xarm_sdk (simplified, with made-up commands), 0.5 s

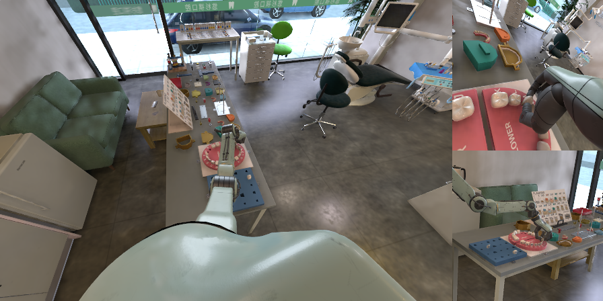R 627 -492 23, 0 4 -100, 32 -95 -4, 3, tips 22 39 128, 25 70 130, 8 54 76, -13 52 67. Base. Head -35 52. Camera 92 -43 835, 51 -35 -78, -57 -82 0
arm.set_servo_cartesian([626.6, -492.3, 22.9, -177.9, -0.7, 18.9])
arm.set_gripper_position(25)
arm.move_thumb(22.4, 39.3, 128.0)
arm.move_index(25.0, 69.8, 130.0)
arm.move_middle(8.3, 53.8, 76.1)
arm.move_ring(-13.4, 52.2, 67.4)
base.move(0.0, 0.0, 0.0)
head.move(-34.6, 51.6)

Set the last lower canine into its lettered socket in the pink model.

arm.set_servo_cartesian([626.6, -492.5, 2.8, -178.0, -0.7, 18.8])
arm.set_gripper_position(0)
arm.move_thumb(24.3, 48.3, 124.0)
arm.move_index(26.3, 61.0, 125.6)
arm.move_middle(8.3, 53.8, 76.0)
arm.move_ring(-13.4, 52.3, 67.4)
head.move(-34.5, 51.5)
